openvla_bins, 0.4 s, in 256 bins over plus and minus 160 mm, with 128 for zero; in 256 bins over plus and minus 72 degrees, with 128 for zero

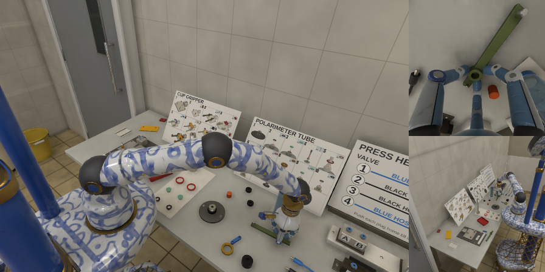R 288 377 902, -3 82 57, 51 -48 71, 27, tips 0 -24 147, 19 11 147, -15 10 147. Base. Camera 1631, 2 -82 -57

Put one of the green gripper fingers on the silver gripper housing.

127 123 125 127 128 127 7 128 138 124 119 122 123 137 122 123 128 128 128
